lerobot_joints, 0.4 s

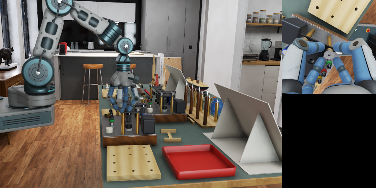R joints 80 -65 11 118 0 51 -152, 408 -247 179, 0 0 -100, -74 67 0, 34, tips 0 -26 158, 26 0 157, 0 27 157, -26 0 157. Torso joints 592. Base. Camera -113 -1197 470, 53 82 -21, 84 -54 2
{"j1.pos": 79.8, "j2.pos": -64.8, "j3.pos": 10.9, "j4.pos": 118.4, "j5.pos": -0.4, "j6.pos": 50.7, "j7.pos": -152.4, "grip.pos": 21, "thumb_x.pos": 0.0, "thumb_y.pos": -26.2, "thumb_z.pos": 157.7, "index_x.pos": 26.0, "index_y.pos": 0.0, "index_z.pos": 157.0, "middle_x.pos": 0.0, "middle_y.pos": 26.8, "middle_z.pos": 157.4, "ring_x.pos": -26.3, "ring_y.pos": 0.0, "ring_z.pos": 157.4, "t1.pos": 591.8, "forward.pos": 0.0, "left.pos": 0.0, "turn_left.pos": 0.0}

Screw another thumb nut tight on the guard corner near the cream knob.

{"j1.pos": 79.9, "j2.pos": -65.0, "j3.pos": 10.9, "j4.pos": 118.4, "j5.pos": -0.4, "j6.pos": 50.6, "j7.pos": -154.9, "grip.pos": 17, "thumb_x.pos": 0.0, "thumb_y.pos": -20.2, "thumb_z.pos": 157.7, "index_x.pos": 22.0, "index_y.pos": 0.0, "index_z.pos": 158.0, "middle_x.pos": 0.0, "middle_y.pos": 21.8, "middle_z.pos": 157.4, "ring_x.pos": -21.3, "ring_y.pos": 0.0, "ring_z.pos": 157.4, "t1.pos": 591.8, "forward.pos": 0.0, "left.pos": 0.0, "turn_left.pos": 0.0}
